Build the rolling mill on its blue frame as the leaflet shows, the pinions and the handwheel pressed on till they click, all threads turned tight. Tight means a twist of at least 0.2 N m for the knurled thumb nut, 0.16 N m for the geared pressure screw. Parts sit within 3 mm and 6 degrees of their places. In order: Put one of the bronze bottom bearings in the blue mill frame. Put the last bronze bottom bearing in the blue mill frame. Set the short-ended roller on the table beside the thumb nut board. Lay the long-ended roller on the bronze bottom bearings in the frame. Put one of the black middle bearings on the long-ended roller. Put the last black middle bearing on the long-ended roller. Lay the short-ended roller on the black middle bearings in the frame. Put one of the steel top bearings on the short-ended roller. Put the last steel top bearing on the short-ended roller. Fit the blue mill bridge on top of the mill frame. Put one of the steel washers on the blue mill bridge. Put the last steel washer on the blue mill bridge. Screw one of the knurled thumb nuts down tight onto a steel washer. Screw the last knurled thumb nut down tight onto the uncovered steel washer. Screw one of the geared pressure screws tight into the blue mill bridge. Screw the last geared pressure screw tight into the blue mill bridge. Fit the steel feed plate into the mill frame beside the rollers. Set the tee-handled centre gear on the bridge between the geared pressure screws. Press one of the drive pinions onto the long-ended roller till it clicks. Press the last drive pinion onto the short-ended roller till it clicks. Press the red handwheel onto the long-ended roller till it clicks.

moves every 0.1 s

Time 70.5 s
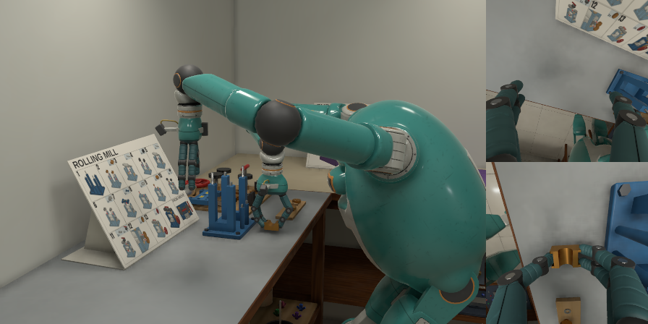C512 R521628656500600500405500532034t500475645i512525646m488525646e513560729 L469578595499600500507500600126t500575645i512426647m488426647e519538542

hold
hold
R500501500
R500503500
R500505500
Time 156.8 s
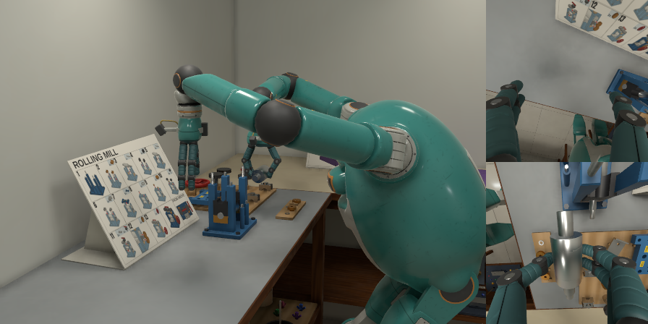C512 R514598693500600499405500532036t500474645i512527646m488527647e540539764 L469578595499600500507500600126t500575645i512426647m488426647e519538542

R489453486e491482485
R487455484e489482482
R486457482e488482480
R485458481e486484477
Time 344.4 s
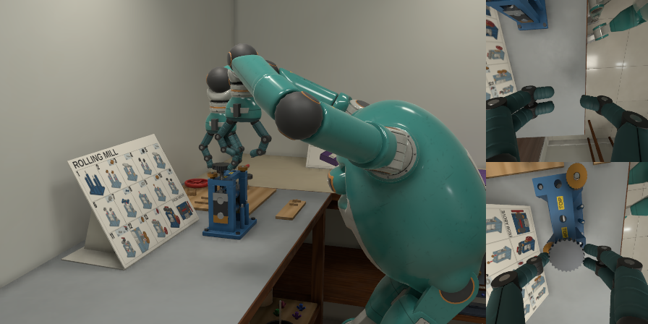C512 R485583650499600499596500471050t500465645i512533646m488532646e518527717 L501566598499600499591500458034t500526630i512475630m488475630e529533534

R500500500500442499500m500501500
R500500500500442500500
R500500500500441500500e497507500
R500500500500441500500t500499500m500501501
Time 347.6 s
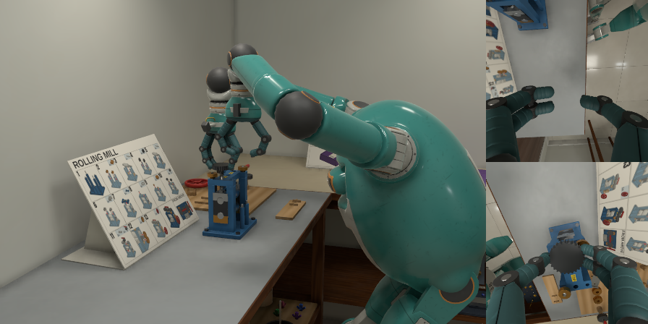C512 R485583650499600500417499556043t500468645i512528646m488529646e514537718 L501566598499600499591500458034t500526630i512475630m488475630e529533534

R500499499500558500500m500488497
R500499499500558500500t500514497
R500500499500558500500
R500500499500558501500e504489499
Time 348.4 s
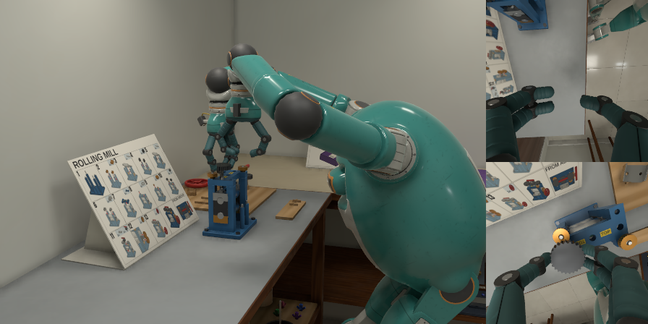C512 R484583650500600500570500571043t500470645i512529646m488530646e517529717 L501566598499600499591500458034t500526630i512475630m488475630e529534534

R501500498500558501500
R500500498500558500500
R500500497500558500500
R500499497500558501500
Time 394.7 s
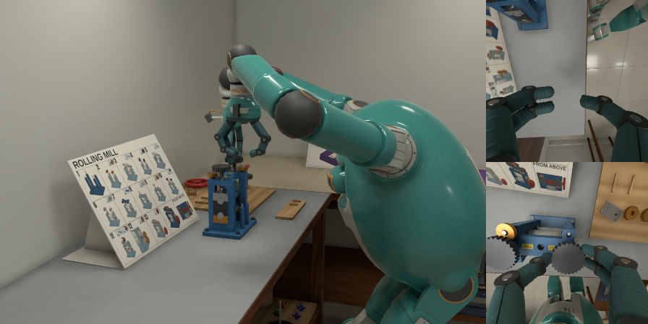C512 R492583675500600501519499598042t500470645i512528646m488531647e524533741 L501566598500600499591500458034t500526630i512475630m488475630e529533533

R503499495499559501500e505488499
R503499495500559501500
R503499494500559501500
R502499493500559501500
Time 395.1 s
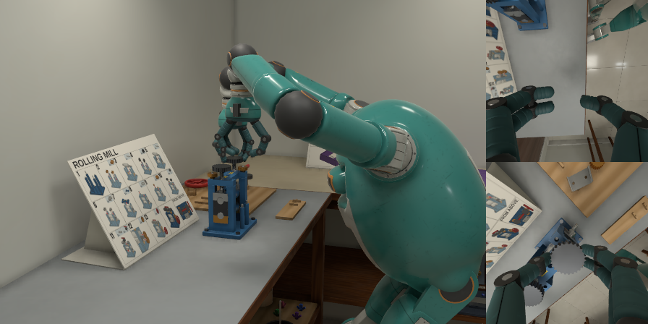C512 R493583675500600501593500537042t500470645i512528646m488530647e526528741 L501566599499600499591500458034t500526630i512475630m488475630e529533534

R502499493499559501500e504488496
R501499493499559501500t500514496m500481495e505487496
R500499492499559501500e504488495
R499499493500560502500i500488497m500484495
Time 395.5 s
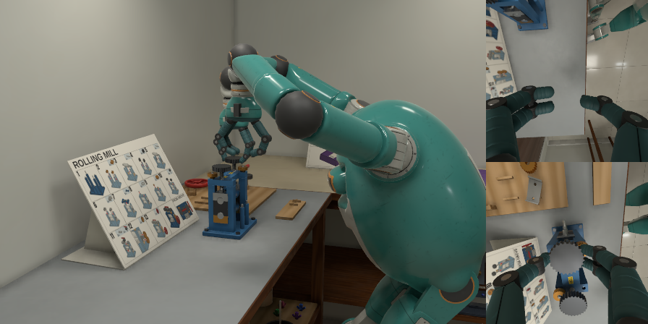C512 R494583675500600501587500451042t500468645i512526646m488528646e528524740 L501566599499600499591500458034t500526630i512475630m488475630e529533534

R498499493500559502500
R497499494499559502500t500513497i500492498m500488497
R497499495499559502500t500505500i500498500m500497500
R497499495500556501500t500501500i500502500m500502501e505487494
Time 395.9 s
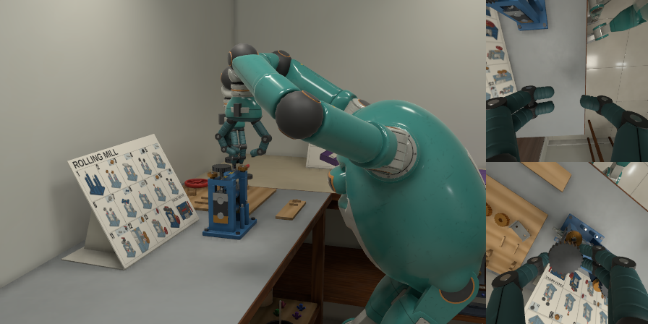C512 R494583674500600501519501402044t500465646i512526646m488527646e530520739 L501566598499600499591500458034t500526630i512475630m488475630e529533533

R497499496500536501500t500499499i500503500m500503500
R499500498500509500500t500500499i500504500m500504500
R500500499499478500500
R500499499499454500500
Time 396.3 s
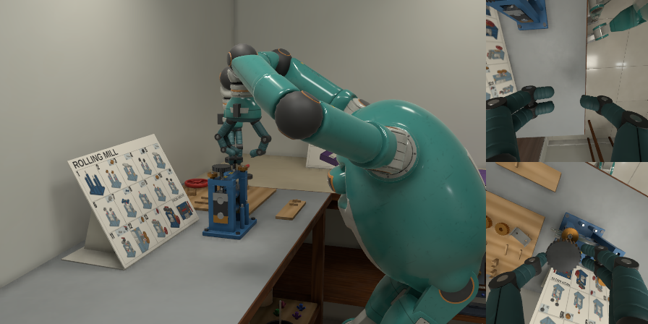C512 R493583674500600500523500403051t500462645i512529646m488531646e530518738 L501566598499600499591500458034t500526630i512475630m488475630e529533533

R500499499500444499500
R500500499500442499500t500503500e495509501
R500501499500442499500
R500500500500442499500t500503500
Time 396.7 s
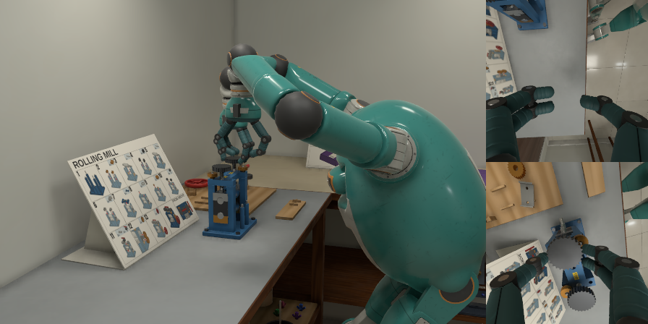C512 R493583673500600501589500455049t500464645i512530646m488531646e528523739 L501566598499600499591500458034t500526630i512475630m488475630e529533533

R500500500499442499500
R500500500499441499500t500501500e497508503
R500500501500441500500
R500500500500441500500i500497500
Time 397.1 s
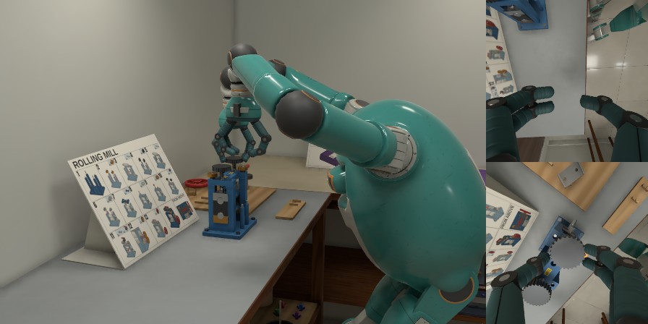C512 R493583674500600501591500541049t500465645i512533646m488531646e526527740 L501566598499600499591500458034t500526630i512475630m488475630e529533533

R499501500500442499500
R499500500499442499500i500495499e497508501
R499500500499442499500i500494499
R499500499499442500500i500493498
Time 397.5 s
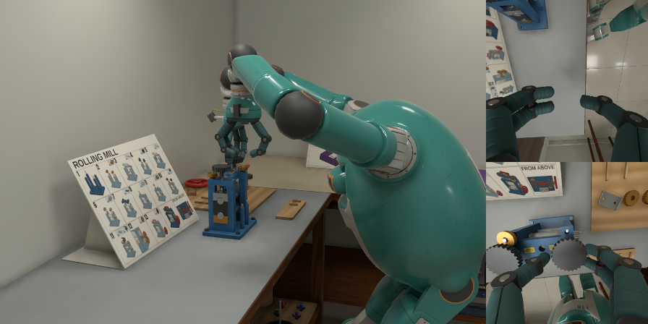C512 R493583674500600501526499597051t500465645i512534647m488532646e524532741 L501566598499600499591500458034t500526630i512475630m488475630e529533534

R498500498499441500500i500492498
R499500498500441499500i500491498e497507500
R500500498500441499500
R500499498499441499500i500492499m500497500
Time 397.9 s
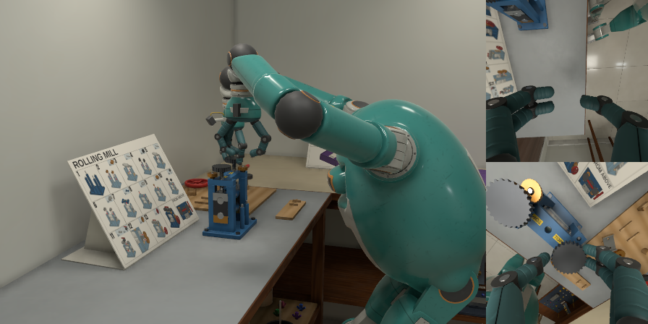C512 R493583674500600501451499587050t500465645i512531646m488533646e523536741 L501566598499600499591500458034t500526630i512475630m488475630e529533534

R501500498499442499500
R501500498499442500500m500496500e498506500
R501500499500441499500i500495499
R501499499500441499500
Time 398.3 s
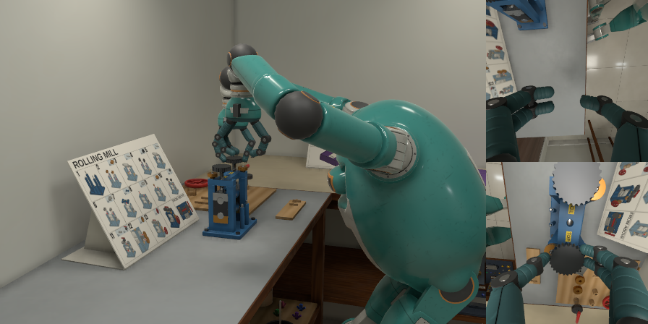C512 R493583674500600501400500506046t500465645i512526645m488531647e521539741 L501566598499600499591500458034t500526630i512475630m488475630e529533533

R501500499500442499500i500497500
R500500500500442499500t500504500i500500501m500499500e498506500
R500500501500441499500t500505499i500499500m500496499
R500500501499446500500t500516496i500492498m500489497
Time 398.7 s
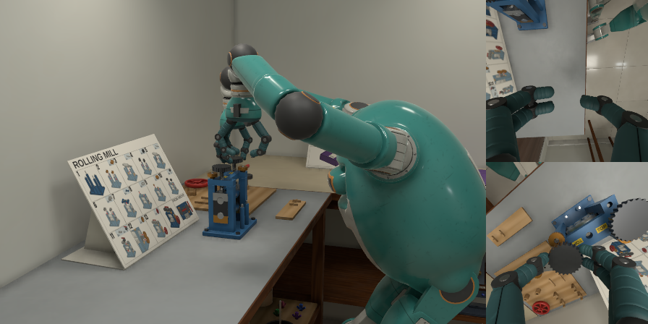C512 R493583674500600501432500427045t500465645i512525646m488529646e520543740 L501566598499600499591500458034t500526630i512475630m488475630e529533534

R499500499499466500500t500526492i500484495m500482495
R498500499500488500500t500529491i500482495m500481495
hold
Rt500527492i500485496m500483496
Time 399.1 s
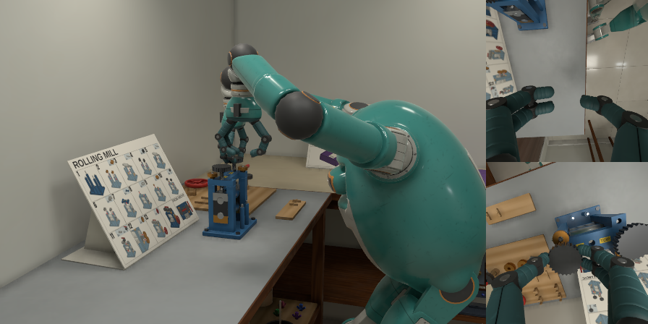C512 R494583674500600500448500414041t500466645i512523645m488526646e520545740 L501566598499600499591500458034t500526630i512475630m488475630e529533534

R497500499500505500500t500525493i500487496m500485496
R497501500500524501500t500524494i500488497m500486497
R497501500500544501500t500523494m500487497e503492502
R497501500500553501500t500522494i500489497
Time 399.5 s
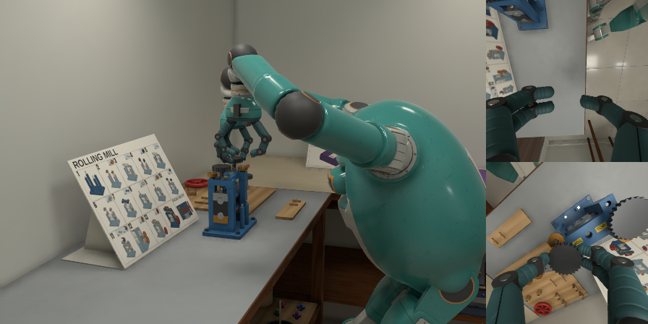C512 R493583674500600500417500444042t500467645i512523646m488527646e520543741 L501566598499600499591500458034t500526630i512475630m488475630e529533534

R498501500500555501500t500521495
R499501500501556500500t500520495i500489497m500487497
R500501500500555500500t500519495i500489497e503491500
R500501499500555501500t500517496i500489497m500487497
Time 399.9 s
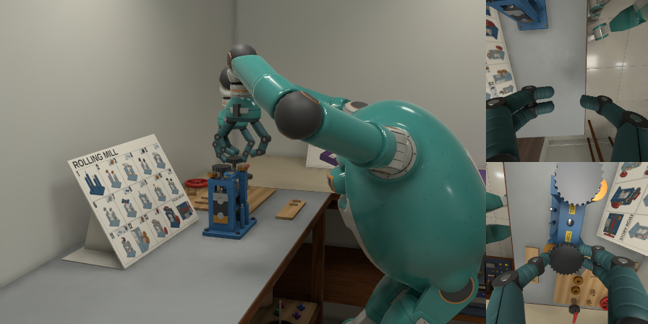C512 R492583674499600500403499524042t500468645i512525646m488528647e521540741 L501566598499600499591500458034t500526630i512475630m488475630e529533534

R501501499500555500500
R501502499500555500500t500516496
R502502499500554500500t500514496e504489500
R502501498500554500500
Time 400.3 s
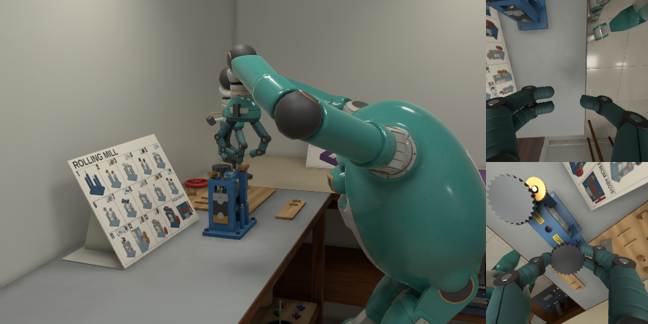C512 R492583674499600501452499588042t500469645i512526646m488530647e523536741 L501566598500600499591500458034t500526630i512475630m488475630e529533534

R503501497500554500500
R503501497500554500500
R503501496500555500500t500513497i500485496m500483496
R503501496500555501500
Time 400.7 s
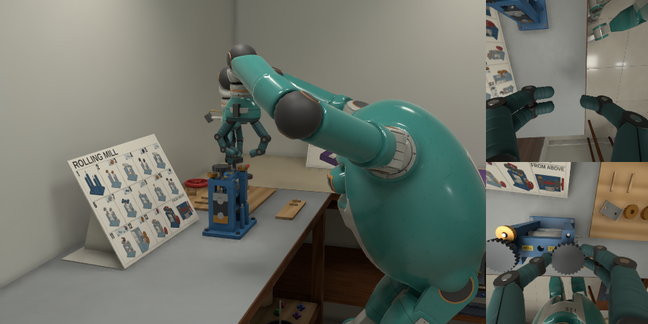C512 R492583675500600501532499595042t500470645i512527646m488531647e524533741 L501566598499600499591500458034t500526630i512475630m488475630e529533534

R503501495499554501500e504490499
R503501494499554501500e504489498
R503501494499554501500e503490497
R502501493499554501500e503490497
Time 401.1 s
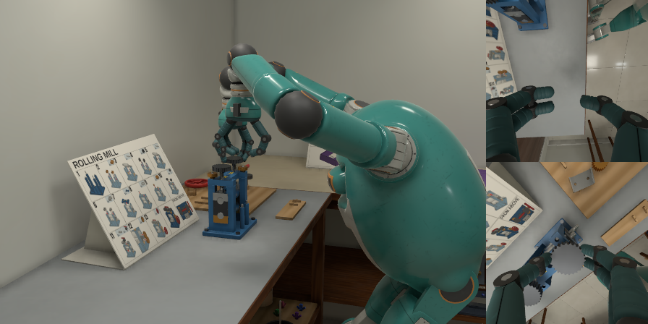C512 R493583676500600501591500541042t500470645i512527646m488530647e526529741 L501566599499600499591500458034t500526630i512475630m488475630e529533534

R502501492499554501500t500510498i500488497m500487497
R501501492499554501500t500504499i500496499m500496499
R500501492499550501500t500499500i500501500m500501500
R499501493499532501500t500499500i500502500m500503500
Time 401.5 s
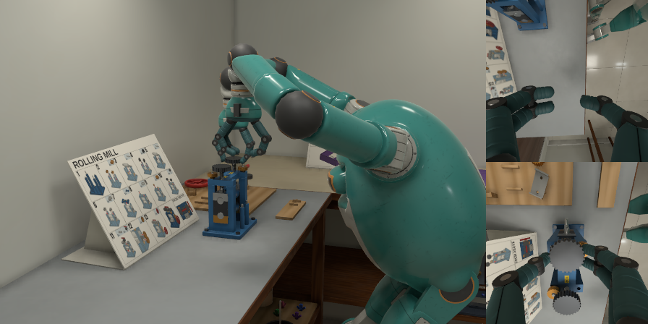C512 R493584674500600500595501468046t500467645i512530646m488530646e527525740 L501566598499600499591500458034t500526630i512475630m488475630e529533533

R499500496500508500500t500498500i500502500m500505501
R500500499500482499500
R500500500500461499500m500502500e498505501
R500500500499452500500i500499500
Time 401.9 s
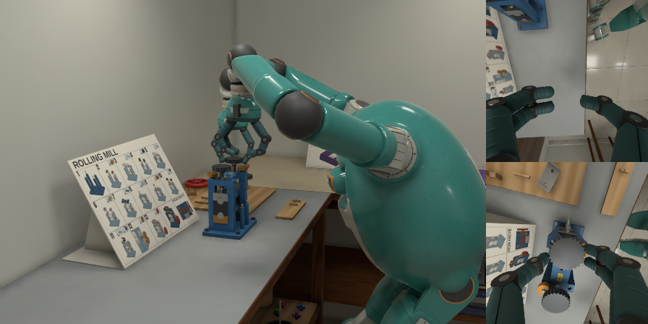C512 R493584674500600501600500493050t500466645i512532646m488534647e526526740 L501566598499600499591500458034t500526630i512475630m488475630e529533533

R500500500499451500500t500501500
R499500501500451499500
R499500500500450499500t500504501i500499500m500495500e497506500
R499500499500450500500t500504501i500499500
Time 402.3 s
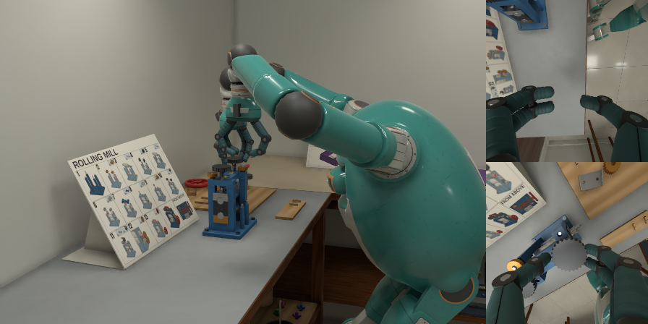C512 R493584674500600501571500570049t500468645i512535647m488532647e525530740 L501566598499600499591500458034t500526630i512475630m488475630e529533534

R500500499499454500500t500505500i500499500m500495500
R499501500499472500500t500502499i500496499m500497499
R498501500500490500500t500510497i500489498m500491498
Rt500517494i500482496m500484496
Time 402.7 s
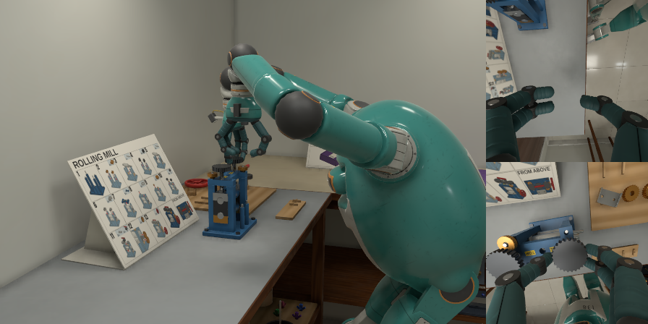C512 R493584674500600501543500590044t500472645i512534647m488532647e524532741 L501566598499600499591500458034t500526630i512475630m488475630e529533534

R499500499t500523492i500478495m500479495
R499500499500505500500m500479494
R499500500500525501500t500522492i500478495m500479494
R499500500500543501500e504491500
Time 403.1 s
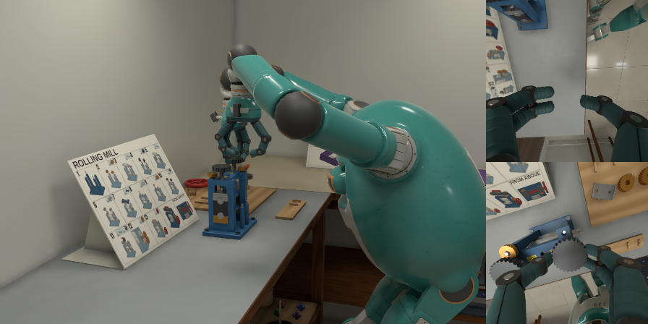C512 R493584674500600501563500577042t500473644i512533646m488531646e524532741 L501566598499600499591500458034t500526630i512475630m488475630e529533534

R499500500500538500500
R500500499500522500500
R500500499500514501500
R501500499500512501500
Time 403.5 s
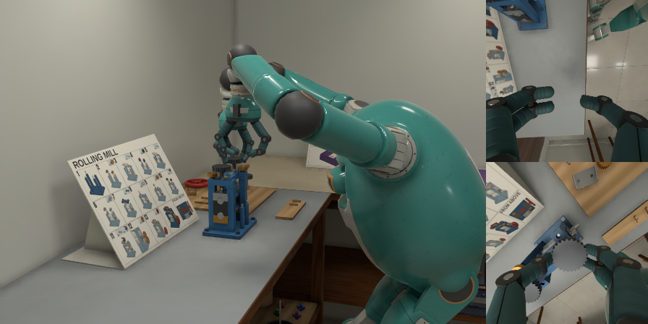C512 R493584674499600501586500551042t500473644i512533646m488530646e525529740 L501566598499600499591500458034t500526630i512475630m488475630e529533534

R501500499500512500500
R501500499500512500500
R501500499500511500500
R501500499500511500500
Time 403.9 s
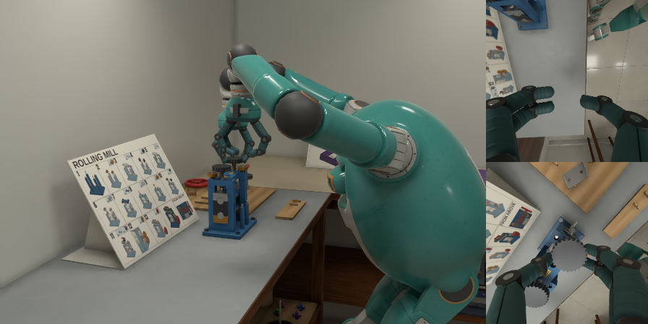C512 R493584674500600501593500536042t500473645i512533647m488530646e525529740 L501566598499600499591500458034t500526630i512475630m488475630e529533534

R501500499500512500500
R501500499499512500500
R501500499499512500500
R502500499500512500500
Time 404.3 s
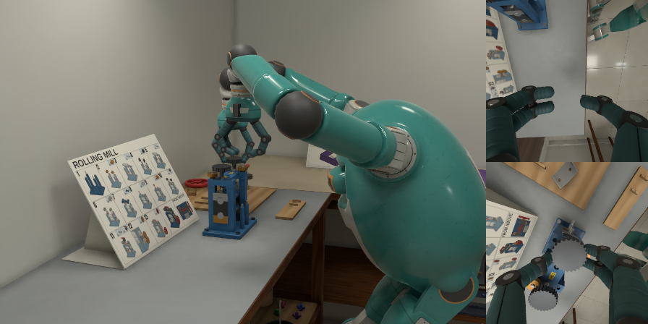C512 R492584674500600500598500518042t500472645i512532647m488530646e526528741 L501566598499600499591500458034t500526630i512475630m488475630e529533534

R502500498500511500500
R502500498500511500500
R501500498500512500500e502494498
R501500498500512500500
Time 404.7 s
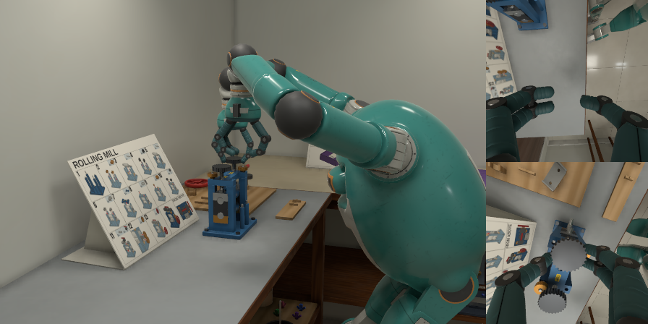C512 R492584674500600501600500500042t500472645i512532647m488529646e526527740 L501566598499600499591500458034t500526630i512475630m488475630e529533534

R502500498500512500500
R502500498500512500500
R502500498500511500500t500524491m500482495
R502500498500511500500
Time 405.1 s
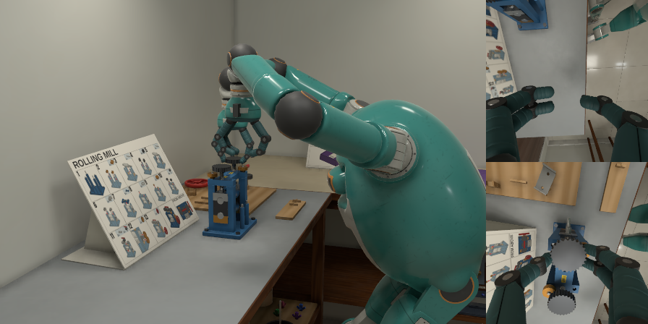C512 R492584674500600501598500482042t500471645i512531647m488529646e527526740 L501566598499600499591500458034t500526630i512475630m488475630e529533534

R502500498500512500500
R502500498500512500500
R502500498500511500500
R502500497500512500500
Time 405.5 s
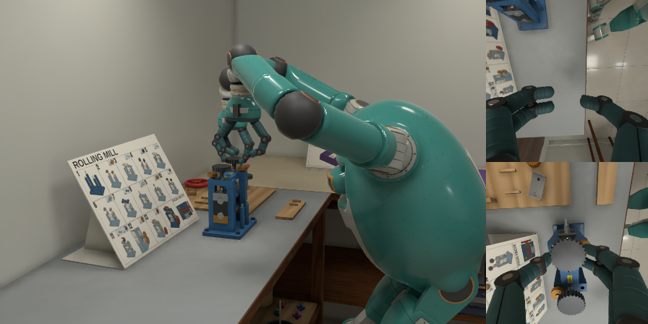C512 R492584674500600501594500465042t500471645i512531646m488529646e527525740 L501566598499600499591500458034t500526630i512475630m488475630e529533534

R502500497500512500500
R502499497500511500500
R502499497500511501500i500482495m500484496
R502500497500512501500
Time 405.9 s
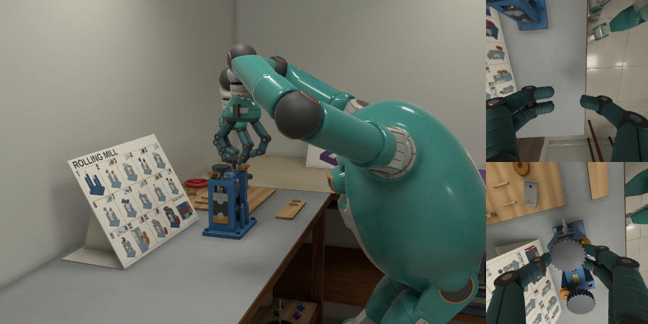C512 R492584675500600501586501449042t500470645i512531646m488528646e527524740 L501566598499600499591500458034t500526630i512475630m488475630e529533534

R502500497499512500500
R502499497499511500500
R502499497500511500500
R502499497500512500500
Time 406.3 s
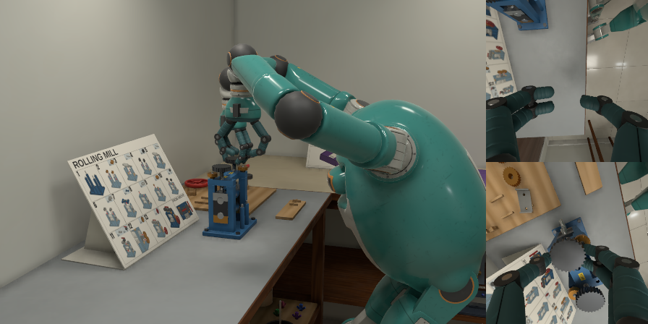C512 R492584675500600501575500434042t500470645i512530646m488528646e528523740 L501566598499600499591500458034t500526630i512475630m488475630e529533534

R502499497500512500500
R502499497500512500500
R502499496500512500500
R502499496500511500500e502494497
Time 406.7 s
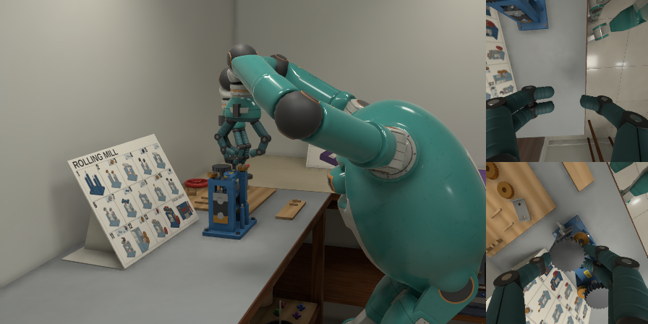C512 R492584675500600501562500421042t500470645i512530646m488528646e528523739 L501566598499600499591500458034t500526630i512475630m488475630e529533534

R502499496500511500500
R502499496500512500500
R502499496500512501500
R502499496500511501500
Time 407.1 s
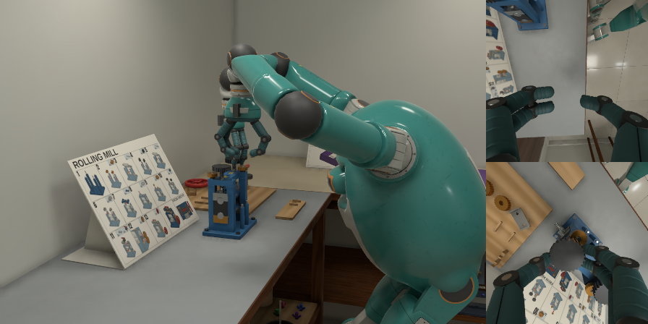C512 R492584675499600501547501412042t500470645i512530646m488527646e529521739 L501566598499600499591500458034t500526630i512475630m488475630e529533534

hold
hold
hold
R500500499500500500500
hold
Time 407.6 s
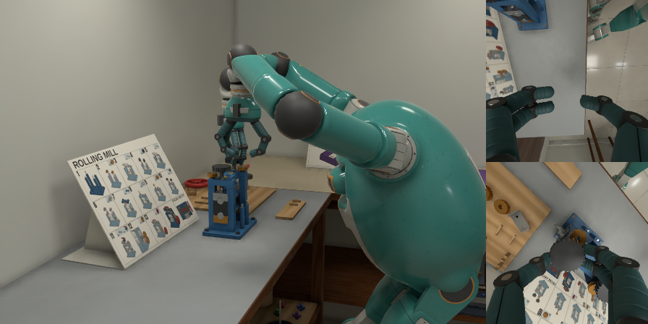C512 R492584675500600501544501410042t500470645i512530646m488527646e529521739 L501566598499600499591500458034t500526630i512475630m488475630e529533534

hold
Rt500527491
R500500500
hold
hold
hold
R500500500
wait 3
R502500497t500521493i500486497m500487497
R503499495500501500500t500508498i500494499m500495499
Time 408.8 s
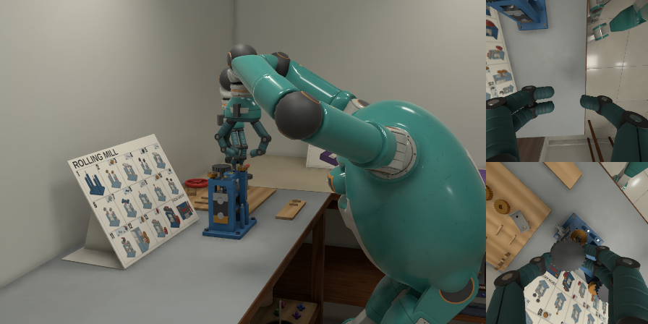C512 R492584675499600501544501410042t500470645i512531646m488528646e529521739 L501566598499600499591500458034t500526630i512475630m488475630e529533534

R503499495t500499500i500501500m500501500
R504499496t500499500i500503500m500502500
Rt500499500i500504500m500504500
R503500497500497500500t500502499i500502500m500503500
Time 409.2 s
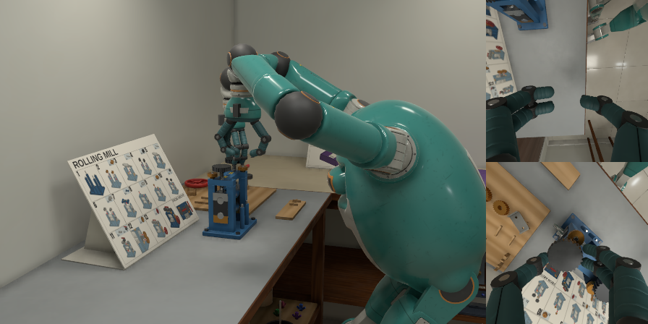C512 R493584674499600501543501410049t500464645i512532646m488529646e529521739 L501566598499600499591500458034t500526630i512475630m488475630e529533534

R502500498500480499500
R501500499500461499500t500505499
R500500499499452499500t500506499
R501500498499450499500t500506499
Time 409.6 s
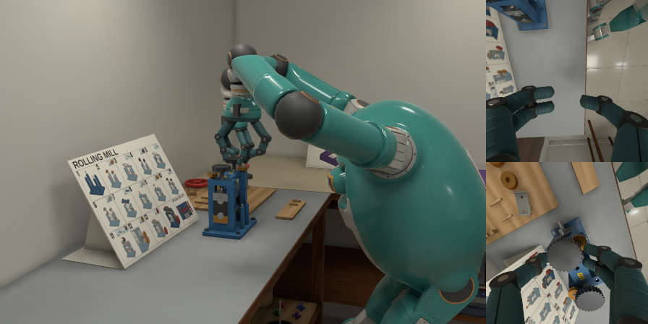C512 R493584674500600501580500440051t500464645i512533646m488531646e528524740 L501566598499600499591500458034t500526630i512475630m488475630e529533534

R501500498499450499500t500507499e497506501
R501500499500450500500t500501501i500497501m500497501
R501500499500450500500t500499501i500496501m500496501
R501501499500453499500
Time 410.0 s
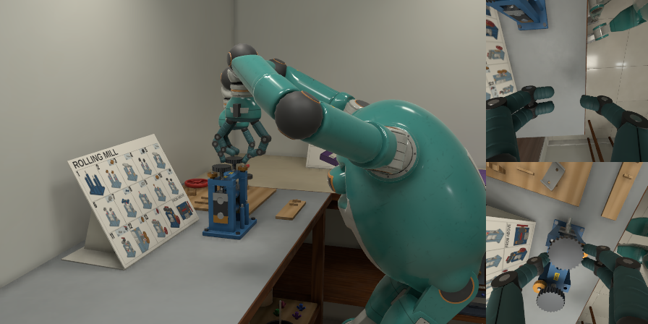C512 R494584674499600500599500511048t500465645i512531647m488530647e526527740 L501566598499600499591500458034t500526630i512475630m488475630e529533533

R500500500500471499500t500503500i500499500m500499500
R500500500500490500500t500514497i500491498m500493498
Rt500524493i500483495m500485495
Rt500526491i500479494m500482494
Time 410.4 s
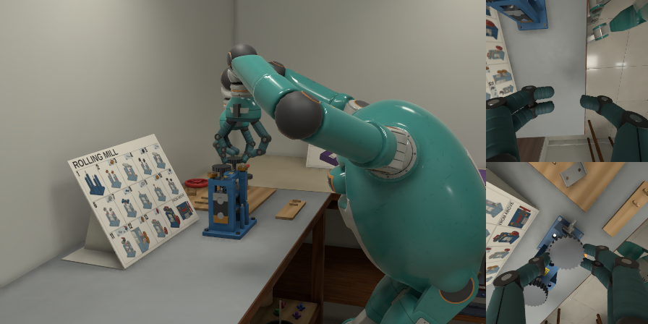C512 R494584673500600501593500536042t500469645i512531647m488526646e525529740 L501566598499600499591500458034t500526630i512475630m488475630e529533533

R500500500500501500500t500523492m500485495
R500500501500505500500t500524492m500484495
R499500501500510500500i500479494
R499500501500512500500
